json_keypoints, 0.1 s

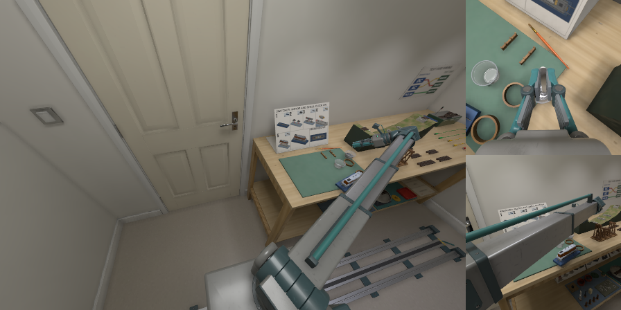R 575 -799 113, 57 48 -67, 64 -76 0, 8. Base. Camera 35 150 756, 69 -18 -70, -25 -97 0
{"arm": {"points": [507.3, -855.7, 193.4, 566.2, -787.7, 112.8, 584.5, -809.4, 112.8]}, "base": [0.0, 0.0, 0.000]}

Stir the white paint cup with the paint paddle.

{"arm": {"points": [517.5, -843.7, 193.5, 579.1, -779.0, 112.8, 592.1, -794.4, 112.8]}}
